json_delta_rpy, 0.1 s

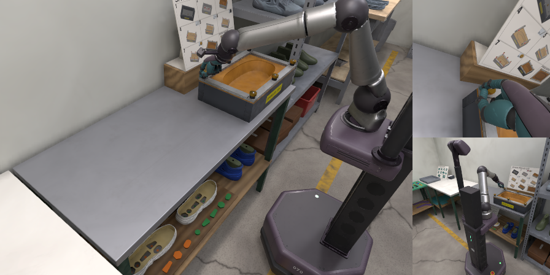R 623 203 950, 0 0 -100, 87 -50 0, 0, tips 33 78 95, 29 107 123, 5 40 64, -10 38 58, -22 38 54. Base. Camera 58 1066 1509, 42 -64 -64, -81 -59 7

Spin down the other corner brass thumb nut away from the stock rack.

{"arm": {"position": {"x": 2.0, "y": -5.6, "z": -0.1}}, "base": {"forward": -0.2, "left": 0.0, "turn_left": 0.0}}
